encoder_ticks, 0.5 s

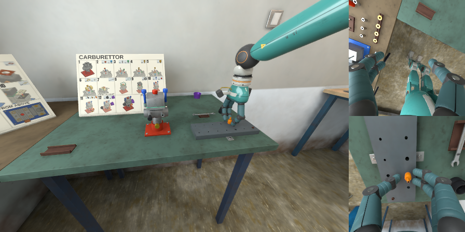R joints 90 50 -105 60 -70 61 -157, 575 -307 36, 1 0 -100, 100 -1 1, 23, tips 0 -21 145, 12 20 146, -12 19 147. L joints 79 94 -66 121 -79 84 -24, 373 340 222, 1 -1 -100, 35 -94 1, 95, tips 0 56 146, 12 -55 147, -12 -56 147. Torso joints 481. Base. Head -9 29. Camera 198 -14 283, 87 -13 -48, -15 -99 0
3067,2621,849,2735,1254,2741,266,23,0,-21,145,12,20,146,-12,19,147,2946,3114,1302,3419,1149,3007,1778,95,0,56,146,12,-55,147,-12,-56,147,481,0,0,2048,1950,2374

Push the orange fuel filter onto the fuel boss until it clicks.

3067,2621,849,2735,1254,2742,266,8,0,-13,145,12,13,146,-12,9,147,2946,3114,1302,3419,1149,3007,1778,95,0,56,146,12,-55,147,-12,-56,147,481,0,0,2048,1952,2373
